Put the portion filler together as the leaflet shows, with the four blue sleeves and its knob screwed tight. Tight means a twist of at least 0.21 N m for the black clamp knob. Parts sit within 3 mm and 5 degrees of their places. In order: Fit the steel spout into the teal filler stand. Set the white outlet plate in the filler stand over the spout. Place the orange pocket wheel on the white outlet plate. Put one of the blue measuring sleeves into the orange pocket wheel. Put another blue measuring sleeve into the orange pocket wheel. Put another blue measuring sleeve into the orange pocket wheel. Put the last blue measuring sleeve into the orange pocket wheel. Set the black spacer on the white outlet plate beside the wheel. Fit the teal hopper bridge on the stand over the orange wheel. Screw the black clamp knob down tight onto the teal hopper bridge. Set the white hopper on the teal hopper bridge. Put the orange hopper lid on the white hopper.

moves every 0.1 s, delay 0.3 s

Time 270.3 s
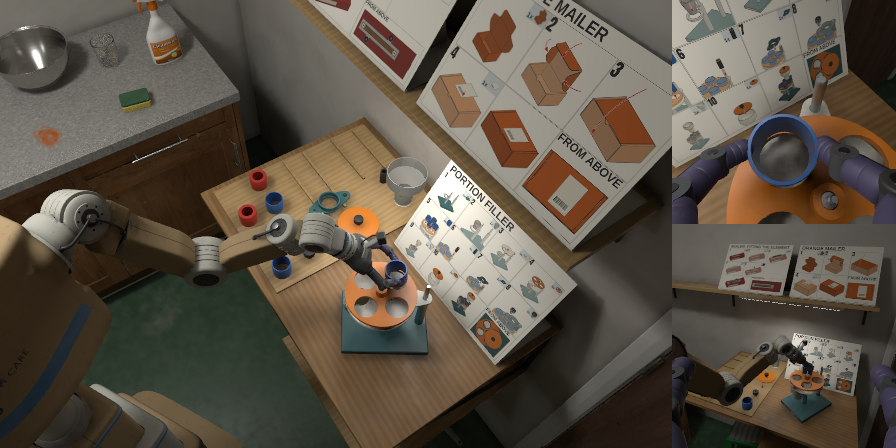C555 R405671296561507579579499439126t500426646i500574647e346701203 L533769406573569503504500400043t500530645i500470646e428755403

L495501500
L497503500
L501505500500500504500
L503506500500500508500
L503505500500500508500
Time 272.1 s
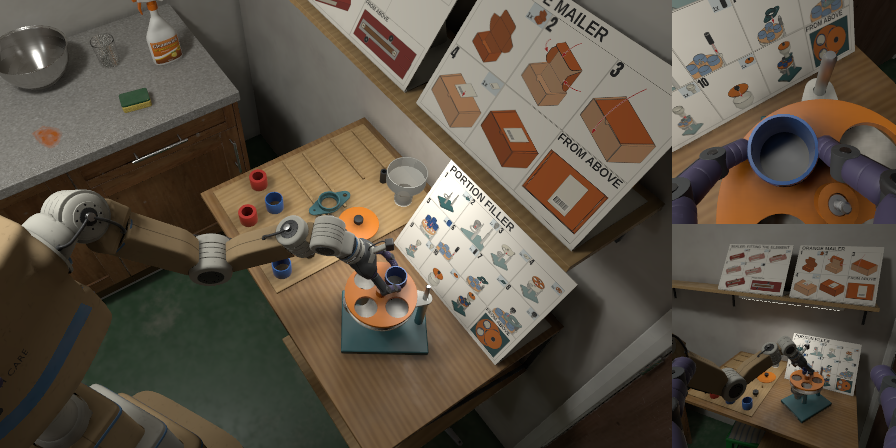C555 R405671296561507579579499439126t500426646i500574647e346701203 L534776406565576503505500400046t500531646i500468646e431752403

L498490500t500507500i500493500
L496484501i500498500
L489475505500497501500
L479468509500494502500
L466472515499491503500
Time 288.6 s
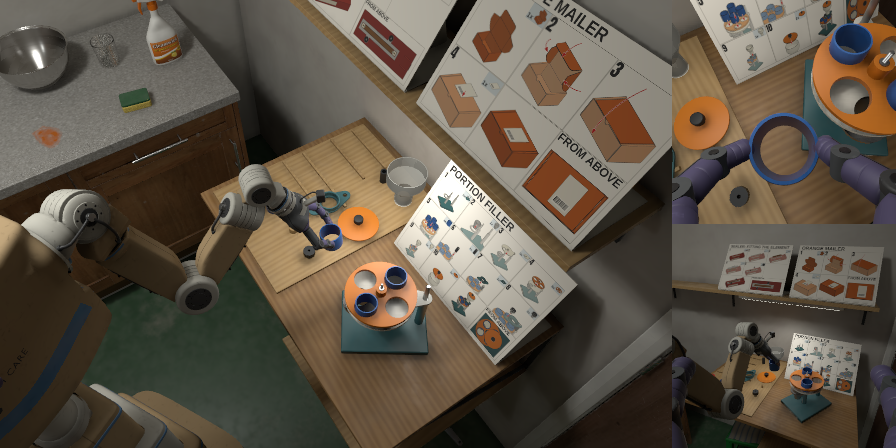C555 R405671296561507579579499439126t500426646i500574647e346701203 L497760425560580503505500400043t500530645i500470646e423759390

L530491470500519499500
L529492471499519499500
L529493471499519499500
L528495472499520499500
L527500473500519498500
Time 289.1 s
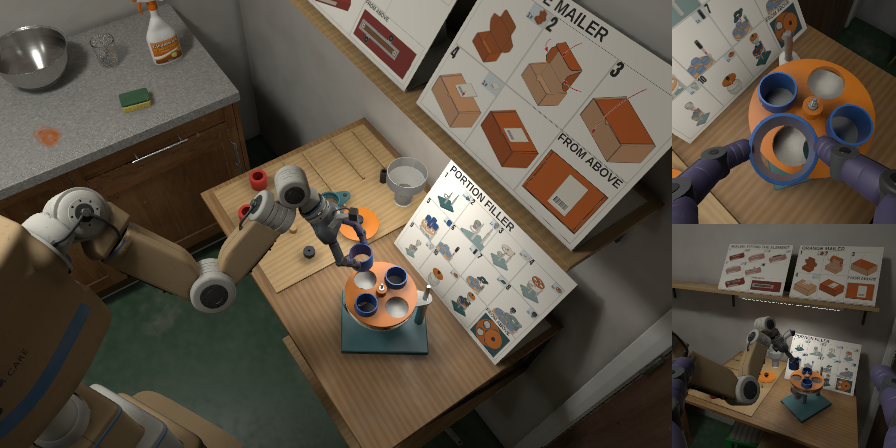C555 R405671296561507579579499439126t500426646i500574647e346701203 L514756409558579482471500404043t500530645i500470646e435748386

L526506474499518498500
L522517477499516498500
L516526483499512499500
L508527490500507499500
L502520496500503499500
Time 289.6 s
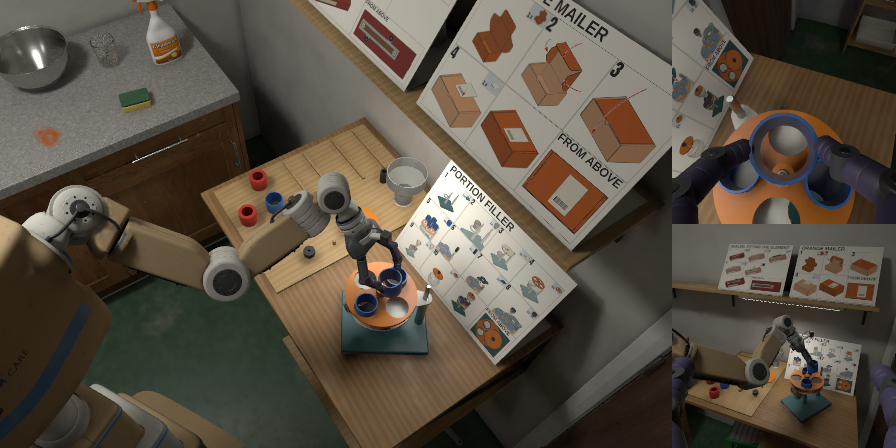C555 R405671296561507579579499439126t500426646i500574647e346701203 L529757394549578462440500420043t500530645i500470646e444736386

L499511499
hold
hold
hold
hold
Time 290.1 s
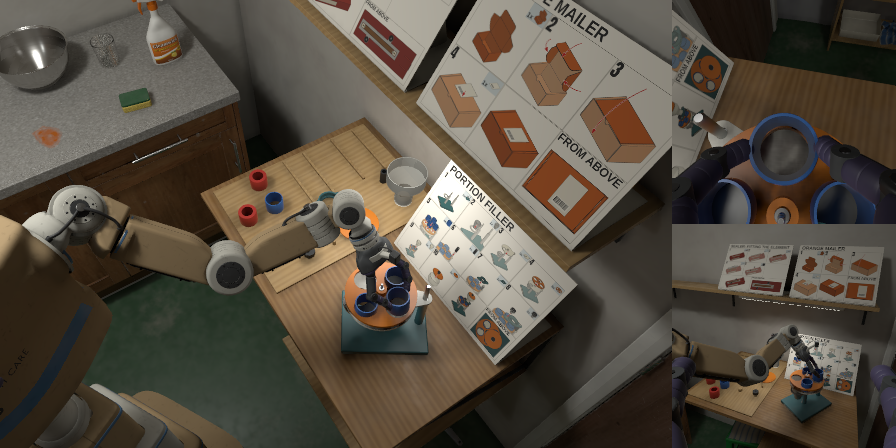C555 R405671296561507579579499439126t500426646i500574647e346701203 L533768390546578457432500427043t500530645i500470646e445735389

hold
L497498500
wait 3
L498499500
L499500500
L499502500
L498502500
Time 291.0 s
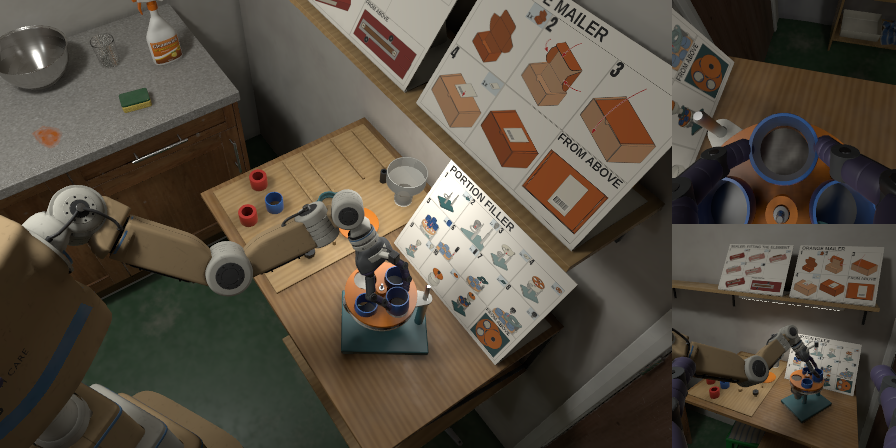C555 R405671296561507579579499439126t500426646i500574647e346701203 L533768390546578458432500426043t500530645i500470646e445735389

L496502501
L496500502
L497501502
L498503500
L500505498503500503500
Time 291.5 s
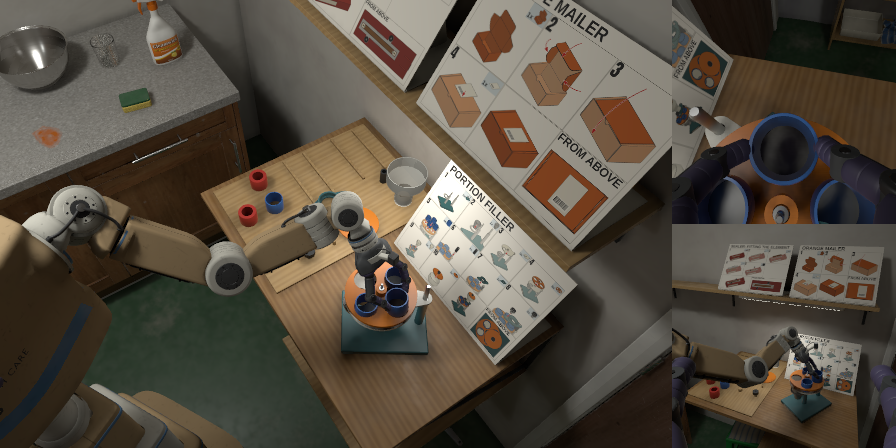C555 R405671296561507579579499439126t500426646i500574647e346701203 L533770390546578458432500426043t500530645i500470646e444736389

L502505497505500506500
L502505497505500506500
L500505498504500505500
L499504499
L498502500
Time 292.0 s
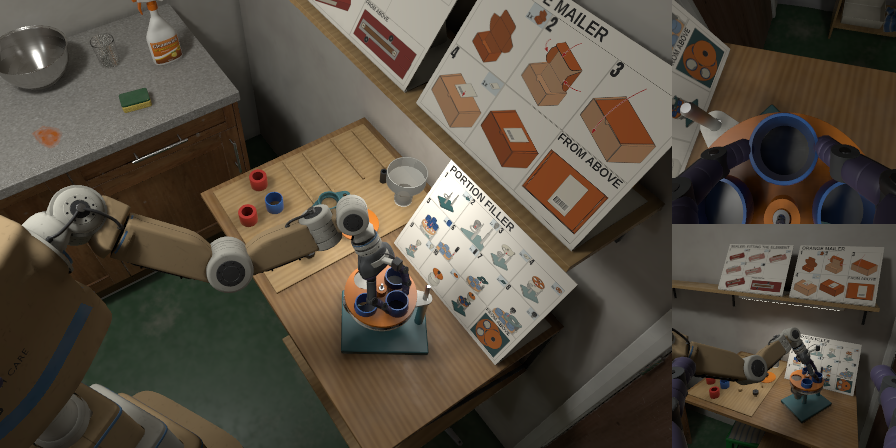C555 R405671296561507579579499439126t500426646i500574647e346701203 L533773390542582461432499426043t500530645i500470646e445735391

hold
hold
hold
Lt500479493i500531489
L498499499t500493499i500511498
Lt500501500i500499500
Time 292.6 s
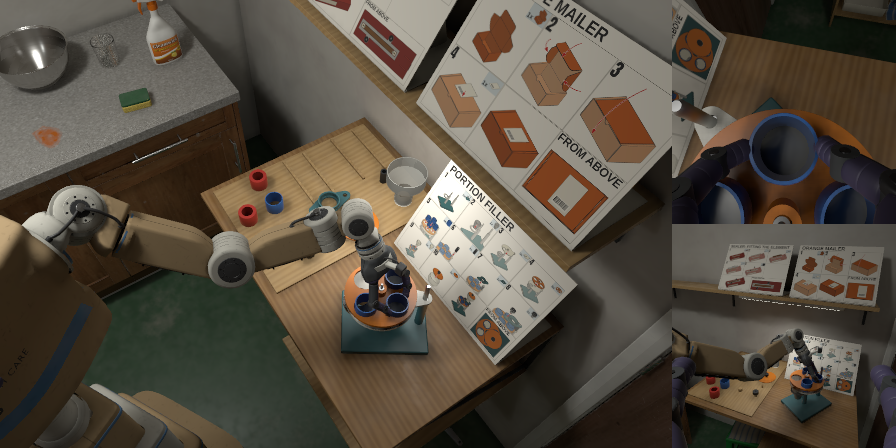C555 R405671296561507579579499439126t500426646i500574647e346701203 L534775389539585463432499426043t500530645i500470646e446734393

L498498500t500503500i500497500
L498498500t500505500i500496500
L498496500t500510500i500490500
L498491500
L497485501500499500500i500494500
L490481510500495499500t500501500
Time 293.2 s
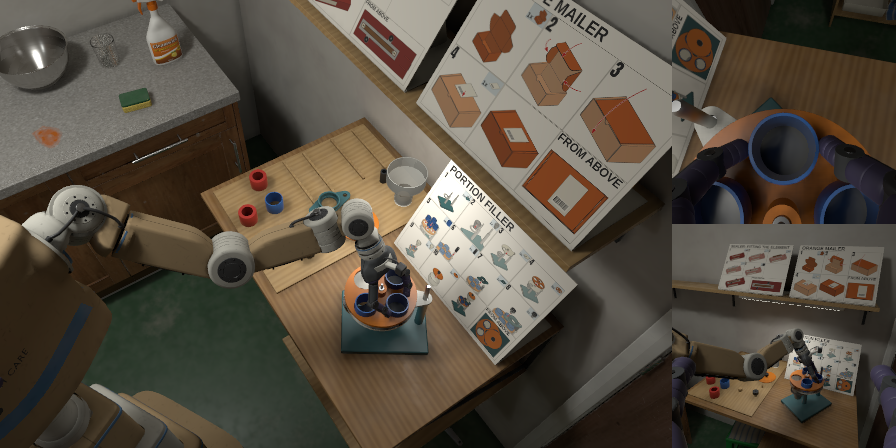C555 R405671296561507579579499439126t500426646i500574647e346701203 L534775389539585463432499426052t500535646i500466646e446734393

L482481521499490498500
L475487532499485498500
L472495538499482498500
L471501541499482498500
L470505542499481498500
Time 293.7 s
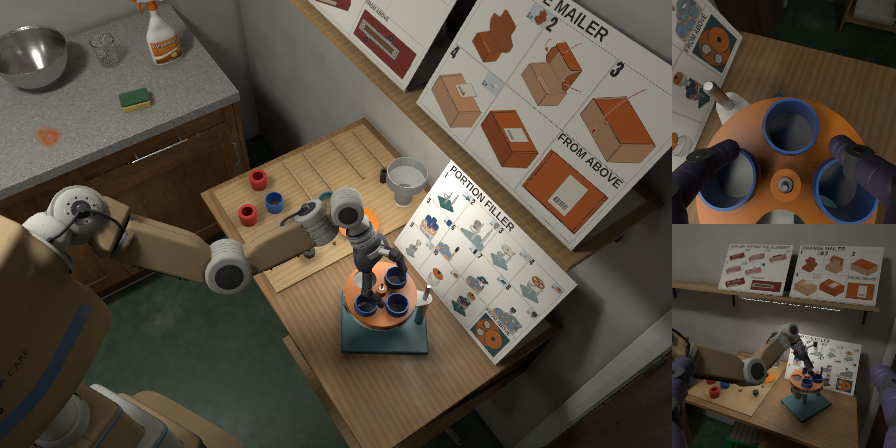C555 R405671296561507579579499439126t500426646i500574647e346701203 L529768396544583467440500420066t500541646i500459646e444737390

L470507542499481499500
L471507542499481499500
L471507544500481499500
L471508544500481500500
L470509544500481500500
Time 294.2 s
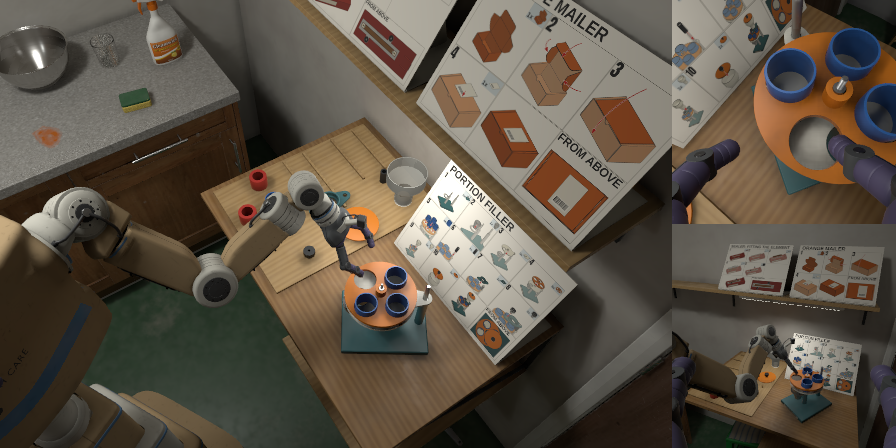C555 R405671296561507579579499439126t500426646i500574647e346701203 L515770417556581482470500405066t500541646i500459646e435749389

L469509544501481499500
L468510543501481499500
L467510542500481499500
L466510541501481499500
L464511540501481500500
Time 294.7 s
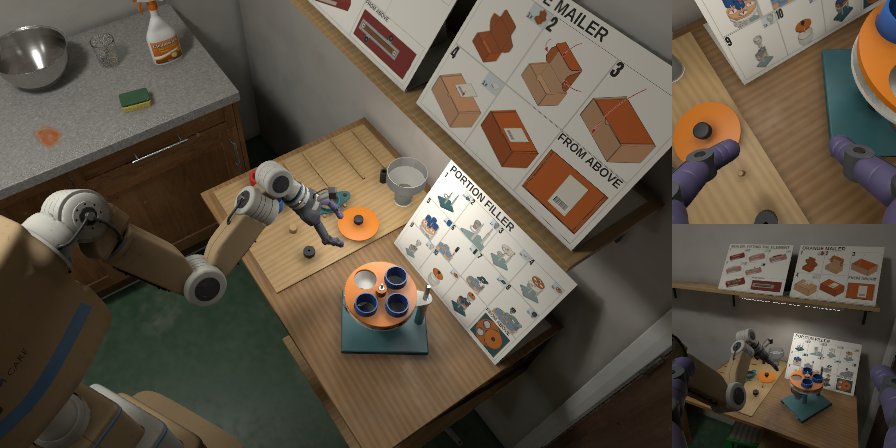C555 R405671296561507579579499439126t500426646i500574647e346701203 L500775441560580502504500400066t500541646i500459646e426757393

L462512539501481499500
L462512538501481499500
L462514536501481499500
L461515535501482499500
L460517534501482499500e479510504
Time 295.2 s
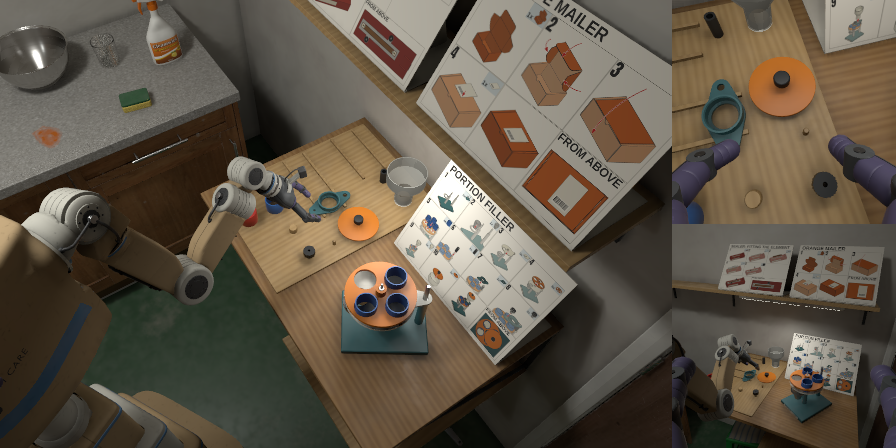C555 R405671296561507579579499439126t500426646i500574647e346701203 L482782463558579522537499407065t500541646i500459646e417762397

L461518533502482499500e477510506
L464521529502484499500e480508504
L469521525501486499500e486504501
L479519516501490500500e490503501
L487514510501494500500
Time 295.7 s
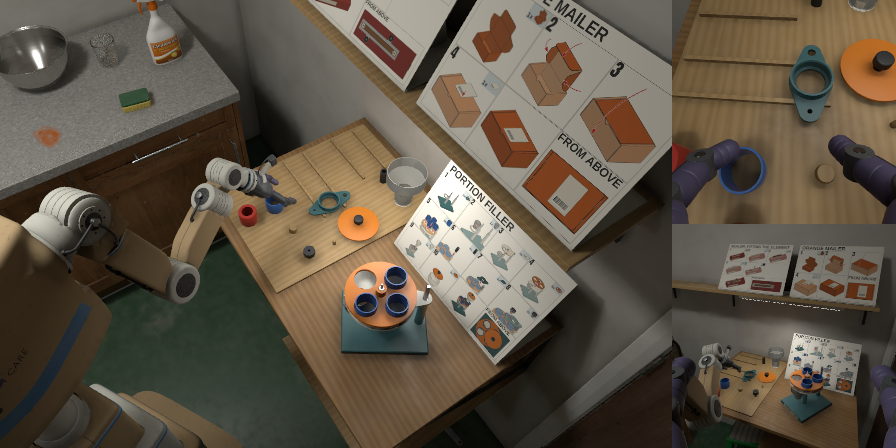C555 R405671296561507579579499439126t500426646i500574647e346702203 L462791481549577541565500424065t500541646i500459646e408767399

L494507504
hold
hold
hold
hold
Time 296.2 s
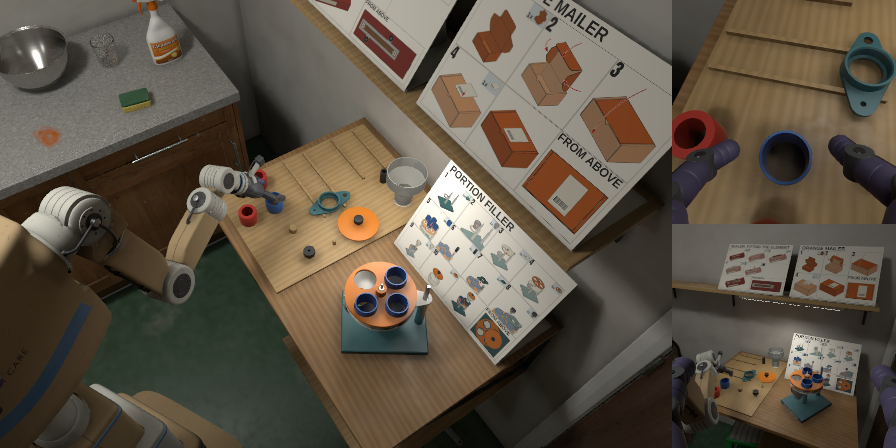C555 R405671296561507579579499439126t500426646i500574647e346702203 L454799488544576547574500432065t500541646i500459646e405768399

L499499500
hold
L499499500
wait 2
L499507499
L499516499
L499519500
L499519500500499500500
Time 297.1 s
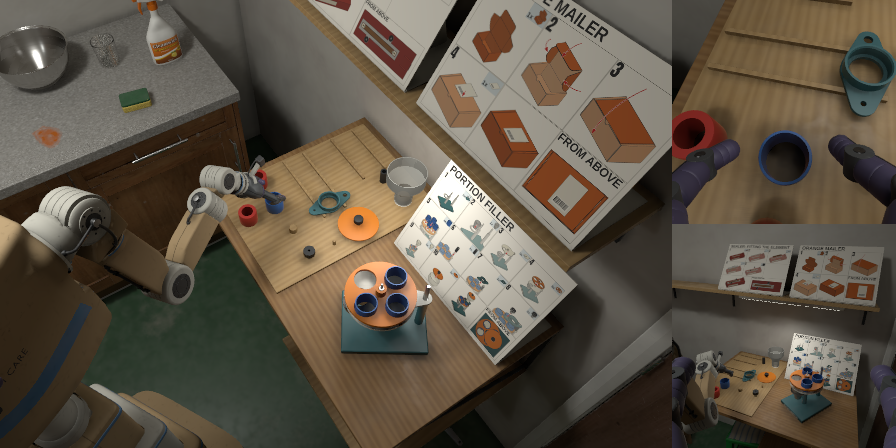C555 R405671296561507579579499439126t500426646i500574647e346702203 L454799488544576547573500432065t500541646i500459646e405768399

L499515500
L498510499
L498504499
hold
hold
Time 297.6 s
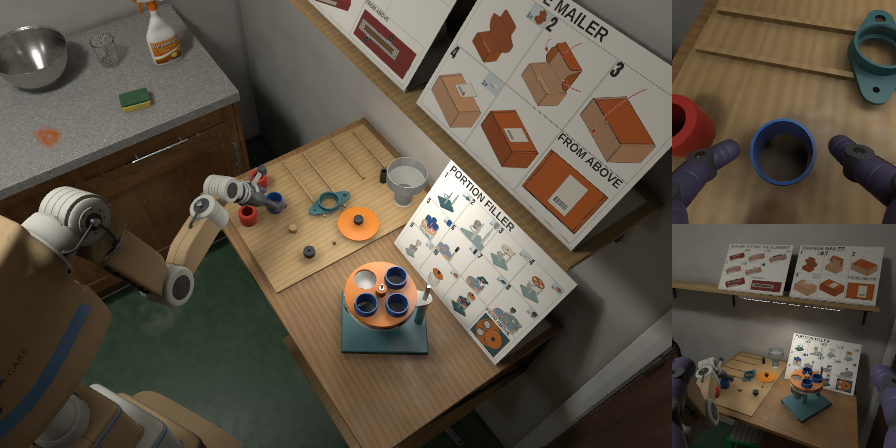C555 R405671296561507579579499439126t500426646i500574647e346702203 L455808488543577548574500433065t500541646i500459646e405768397

L499499501t500495500i500505500
hold
Lt500495500i500505500
Lt500495500i500505500
Lt500495500i500505500
Lt500495500i500505500
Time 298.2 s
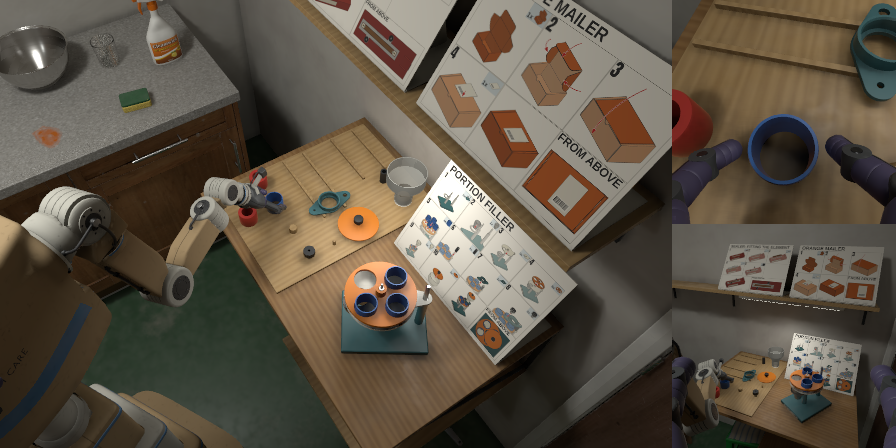C555 R405671296561507579579499439126t500426646i500574647e346702203 L455810488543577548574500433059t500538646i500462646e405768397

Lt500495500i500505500
Lt500500501i500501500
Lt500491498i500514497
Lt500480494i500529491
L499493500t500472490i500540484
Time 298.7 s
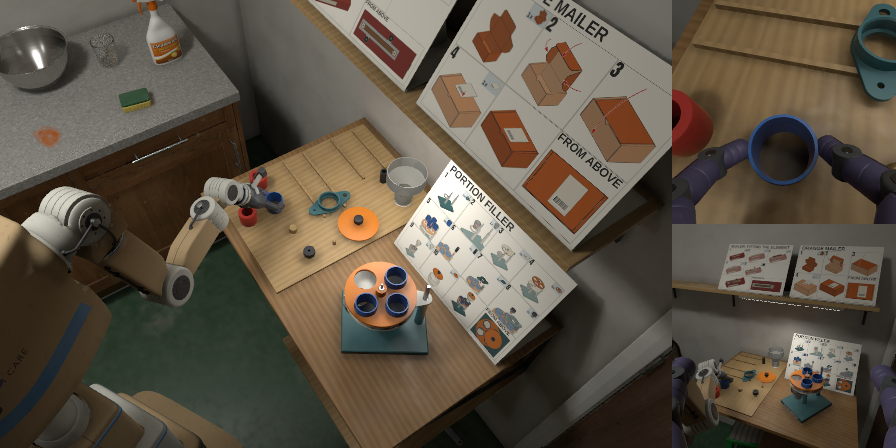C555 R405671296561507579579499439126t500426646i500574647e346702203 L455810488543577548574500433048t500532646i500467647e405768397

L499486499t500473490i500538484
L498475500500501500500t500472490i500540484
L498467500
L499463500
L499463500i500540483
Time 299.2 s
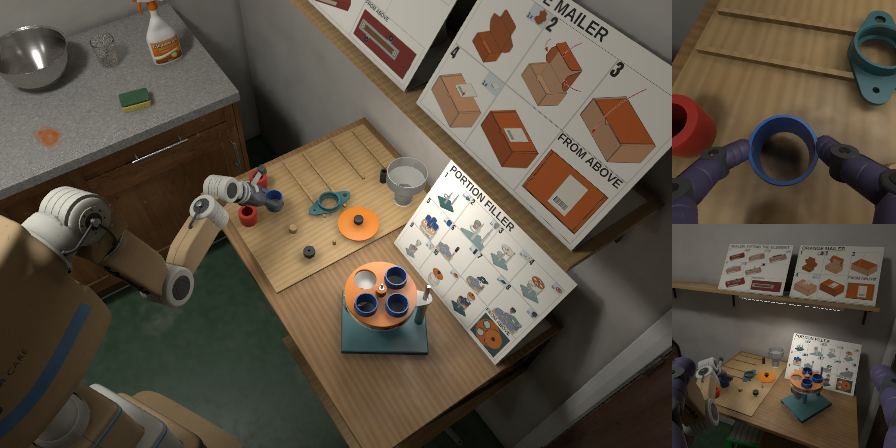C555 R405671296561507579579499439126t500426646i500574647e346702203 L455806488543577548574500433044t500530645i500470646e405768397

L499470501
L499480501
L499490500
hold
hold
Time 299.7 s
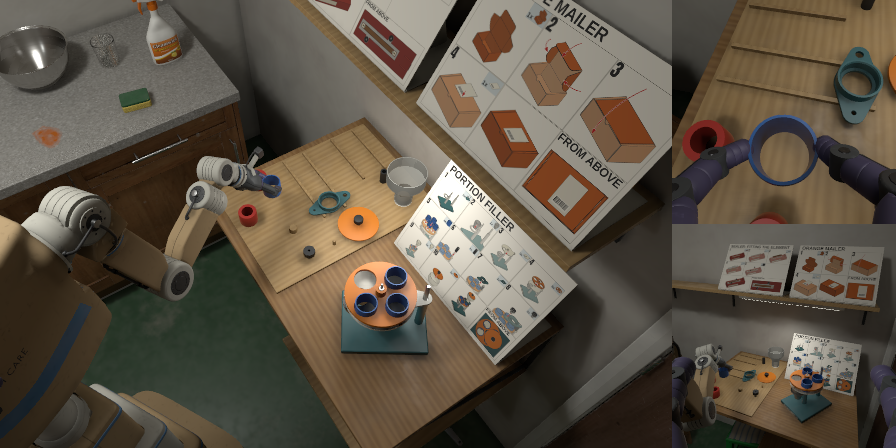C555 R405671296561507579579499439126t500426646i500574647e346702203 L454790488543577547573500432043t500530645i500470646e404768401

hold
B499502500
B497507500
B494516500
B490525500
B487532501
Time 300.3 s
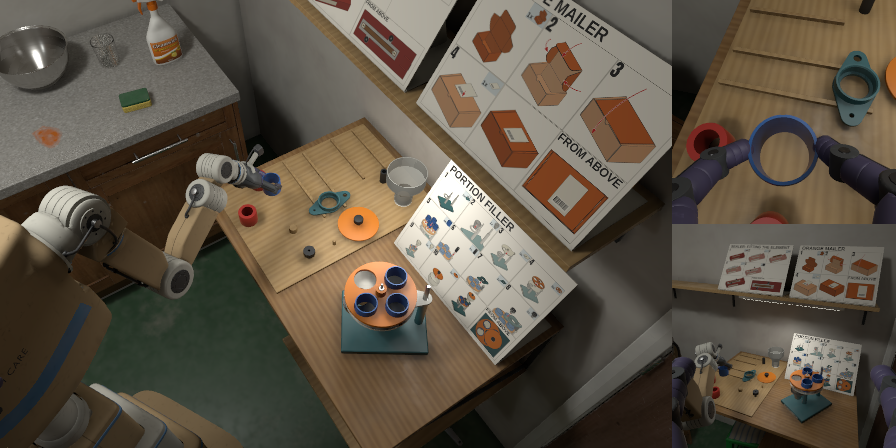C555 R405671296561507579579499439126t500426646i500574647e346702203 L455788488543577547573500432043t500530645i500470646e404768403

B484539501
B482545501
B480549500
B479551500
B479553501
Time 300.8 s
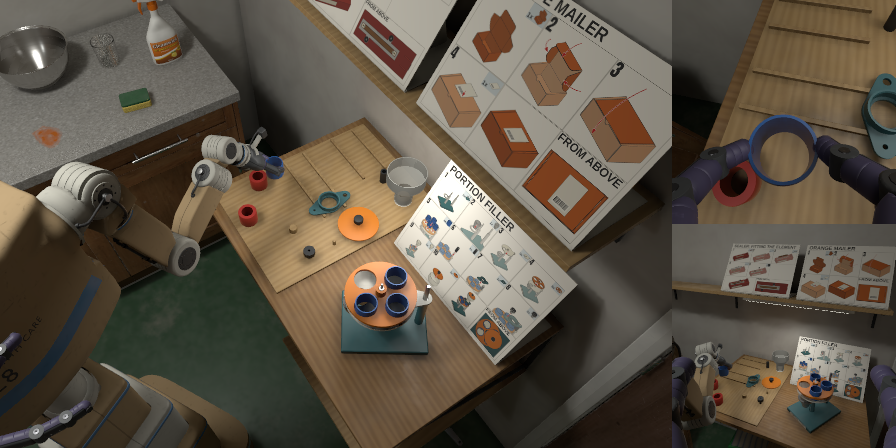C555 R406671313561507579579499439126t500426646i500574647e348701218 L456788505543577547574500432043t500530645i500470646e405768418

B480550501
B480547501
B482543501
B485537501
B488530500
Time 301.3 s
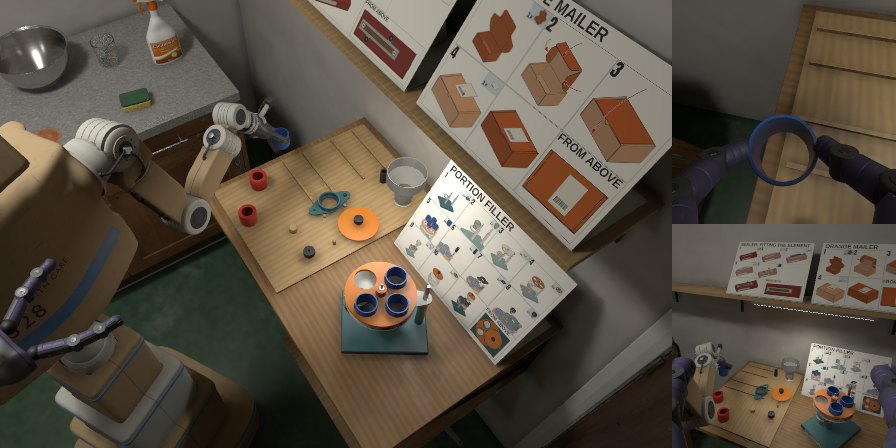C555 R410671342561507579579499439126t500426646i500574647e351702246 L459788534543577547574500432043t500530645i500470646e408768446

B491522500
B495514500
hold
hold
hold
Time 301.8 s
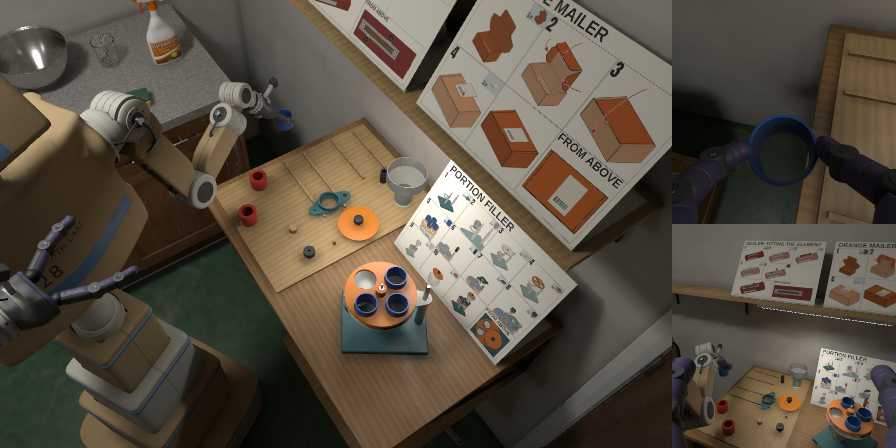C555 R411671360561507579579499439126t500426646i500574647e352702265 L460788552543577547574500432043t500530645i500470646e409768465

hold
hold
hold
hold
hold
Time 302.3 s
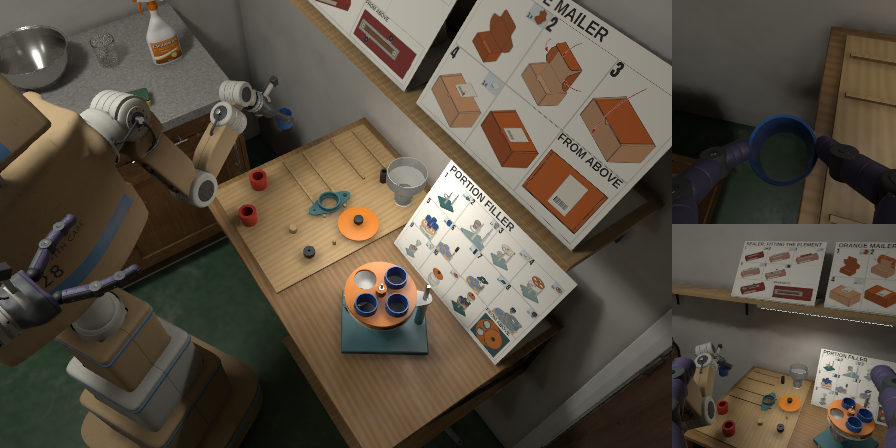C555 R411671360561507579579499439126t500426646i500574647e353702267 L460788552543577548574500433043t500530645i500470646e409768467

L500495493500502500500
L502492486499505501500
L505487475498508502500
L509483465497511503500
L512482456498514502500
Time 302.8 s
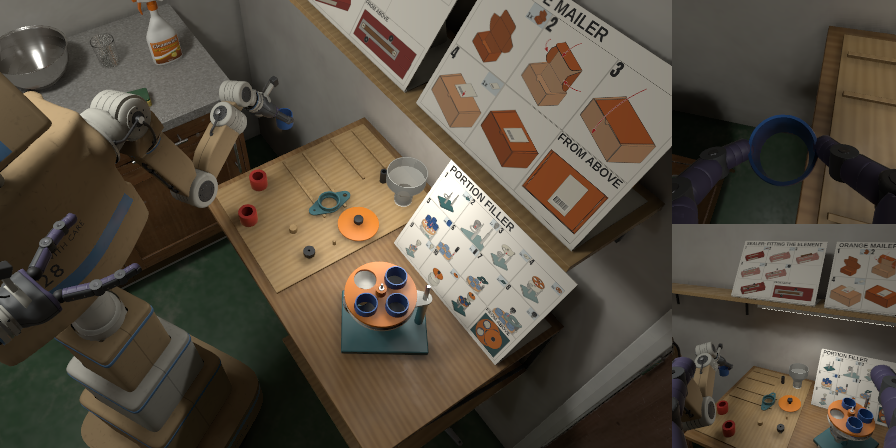C555 R411671360561507579579499439126t500426646i500574647e353702267 L460787550544577547572500431043t500530645i500470646e410768466

L514481452498515501500
L517482449499515501500
L518484449499514500500
L518486449499514499500
L519487449500514498500
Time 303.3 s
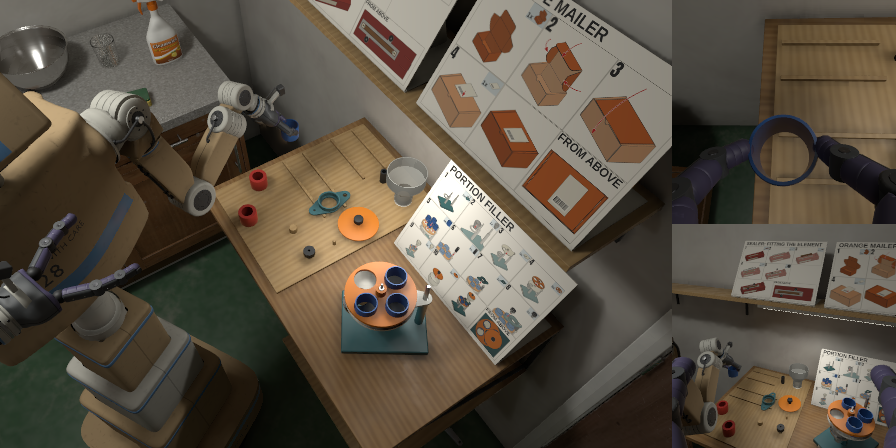C555 R411671360561507579579499439126t500426646i500574647e353702267 L467779530550580534556501417043t500530645i500470646e409769461

L519488448500515498500e500499481
L519489448500515498500e501498481
L520490448500514498500e501498484
L520491447499514498500
L519491448499514499500
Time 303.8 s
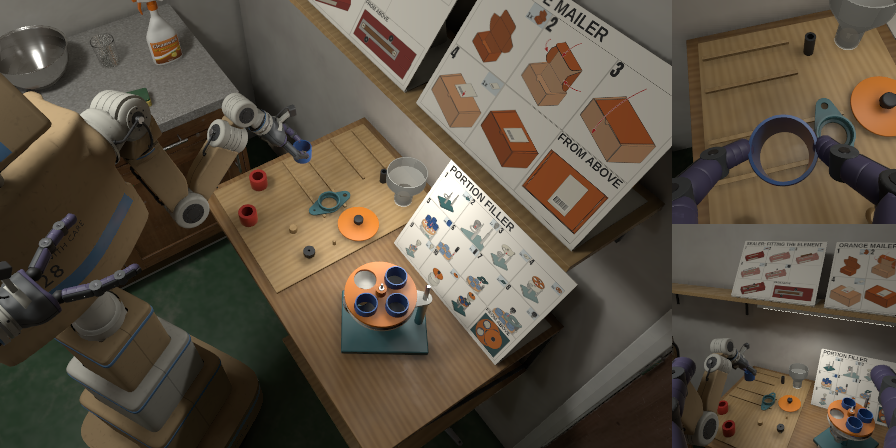C555 R411671360561507579579499439126t500426646i500574647e353701267 L477773503558579521534501406043t500530645i500470646e406769453

L519491447499514499500
L519492447499513499500
L519492448499513499500
L520492448499513500500
L520492448499513499500
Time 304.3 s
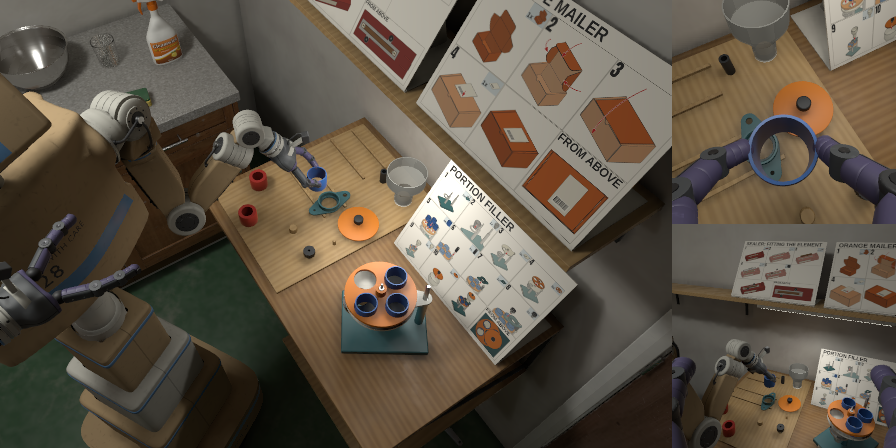C555 R411671360561507579579499439126t500426646i500574647e353701267 L487769475562578507510501401043t500530645i500470646e406769448

L520493447499513498500
L520494448499513498500
L520496448499514497500
L521497449498514496500
L522498448498514495500
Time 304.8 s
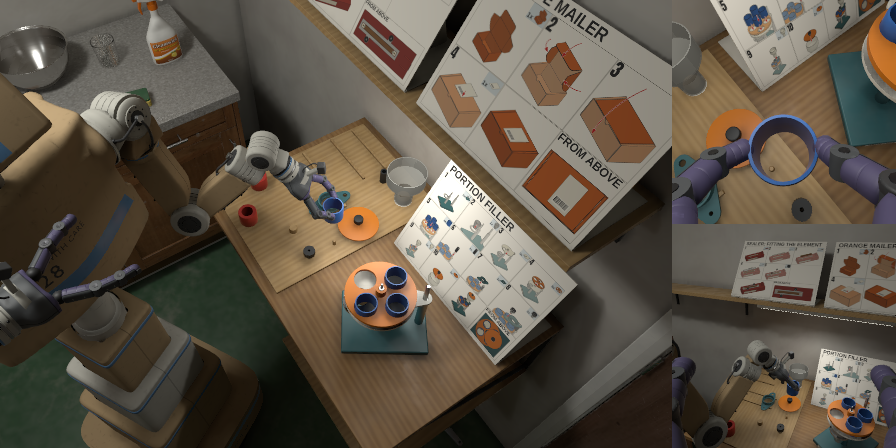C555 R411671360561507579579499439126t500426646i500574647e353701267 L498766447563577493488501401043t500530645i500470646e411767446

L522498450497514494500
L520500453497514494500
L518502457497513495500
L513505469498509496500
L508505481498506497500
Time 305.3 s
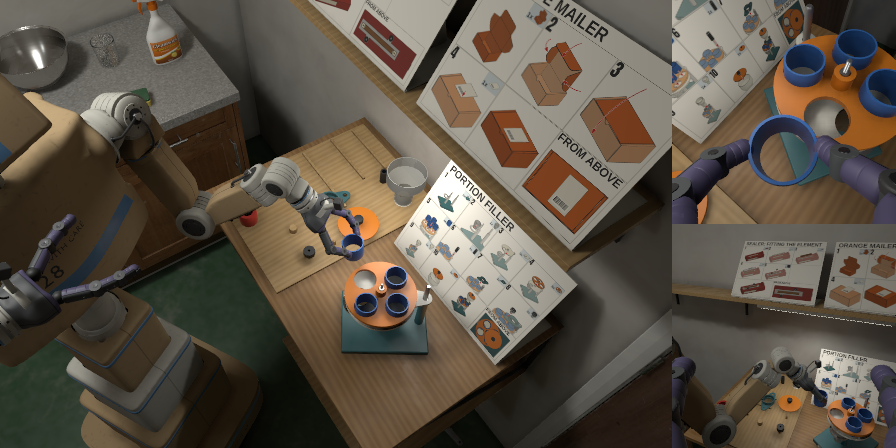C555 R411671360561507579579499439126t500426646i500574647e353701267 L510765420565572476465500406043t500530645i500470646e418763441

L503504493
hold
hold
hold
L499498501500500499500
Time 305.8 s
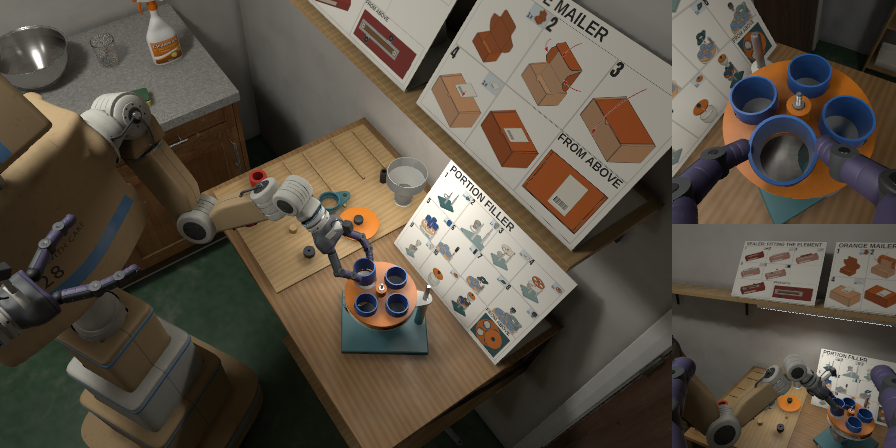C555 R411671360561507579579499439126t500426646i500574647e353701267 L515768408564569466454500411043t500530645i500470646e420761437

hold
L500499501
L501501500
L501502500500500499500
L500503500
L498503501
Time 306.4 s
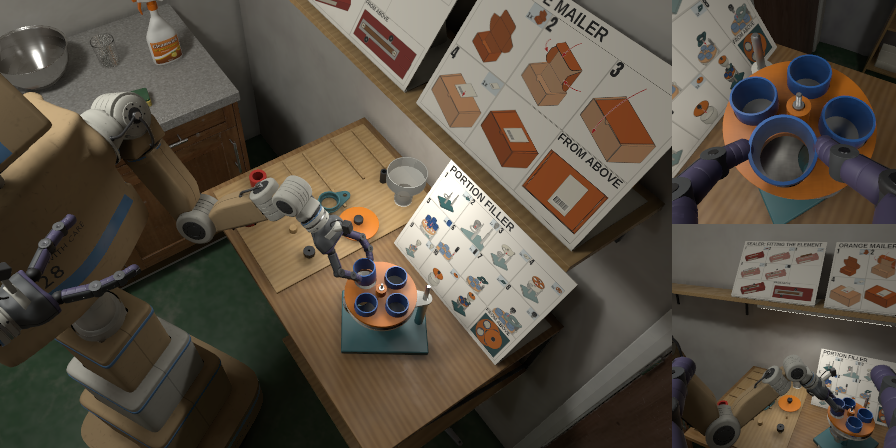C555 R411671360561507579579499439126t500426646i500574647e353701267 L515768408565568466454500411043t500530645i500470646e419761438

L496502502
L496501503
L498503502499500501500
L500504501501500503500
L503505499503500506500
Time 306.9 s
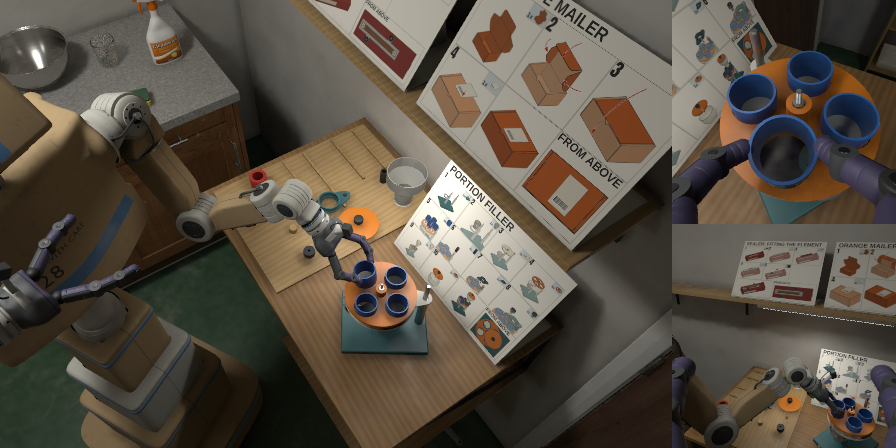C555 R411671360561507579579499439126t500426646i500574647e353701267 L515770407566568467454501411043t500530645i500470646e418762439

L504506499504500507500
L503506499504500506500
L501505500502500504500
L499503501501500502500
L498501501
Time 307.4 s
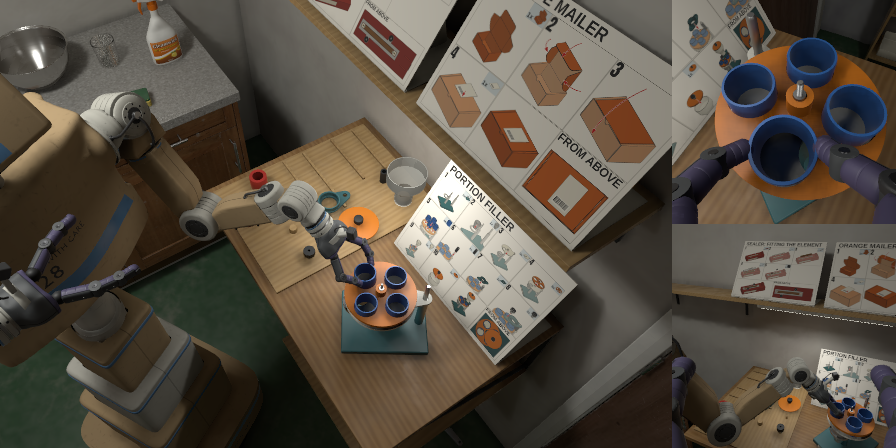C555 R411671360561507579579499439126t500426646i500574647e353701267 L516773407561573469454500411043t500530645i500470646e422761439

hold
hold
hold
hold
L499499502
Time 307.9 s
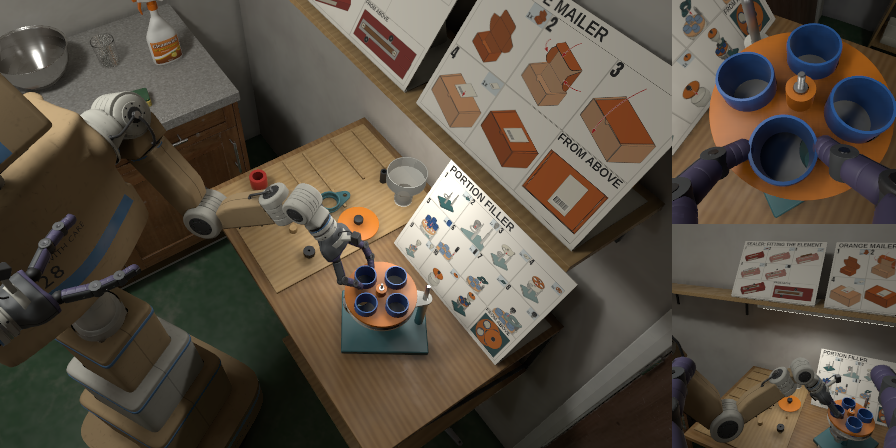C555 R411671360561507579579499439126t500426646i500574647e353701267 L516775407558576471454501411043t500530645i500470646e423760440

L499498503
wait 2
L499499501
hold
Lt500485496i500521494
L499499501t500499500i500501500
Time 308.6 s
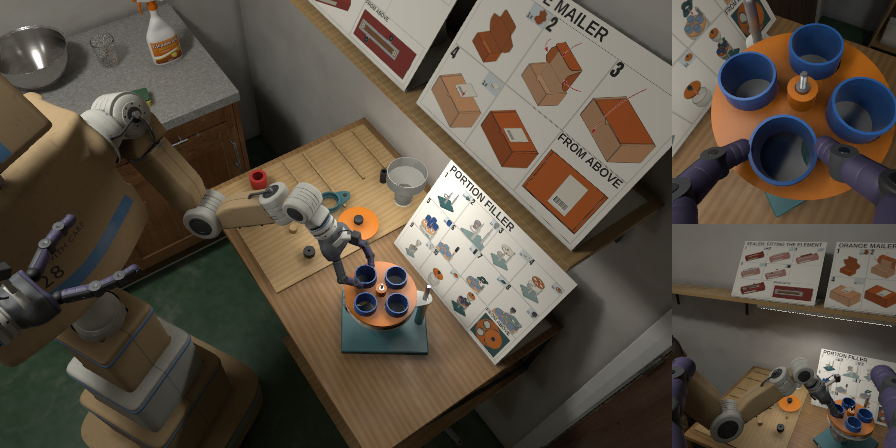C555 R411671360561507579579499439126t500426646i500574647e353701267 L516775408558576471454501411043t500530645i500470646e423760440

Lt500502500i500498500
Lt500504500i500496500
Lt500510500i500491500
L499498501t500511500i500490500
L499494501t500507500i500494500
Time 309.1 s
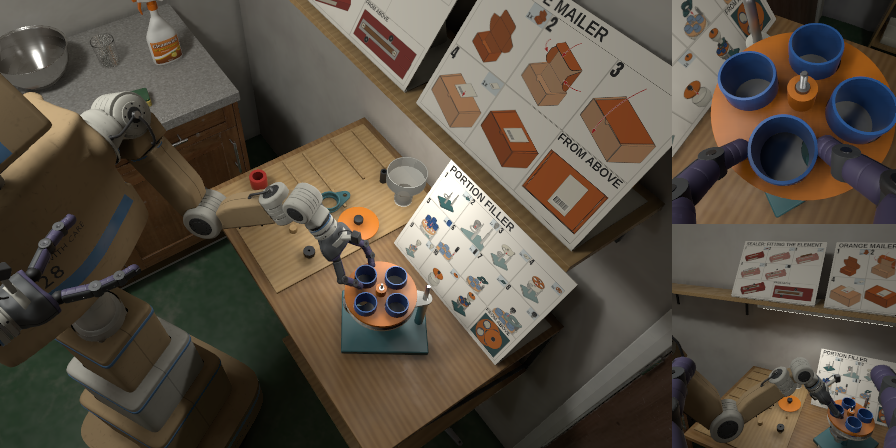C555 R411671360561507579579499439126t500426646i500574647e353701267 L516775408558576471454501411048t500532646i500467646e423760440

L499487501
L502483509500499500500
L506481522499497500500
L510485537499495499500
L513491548499493498500
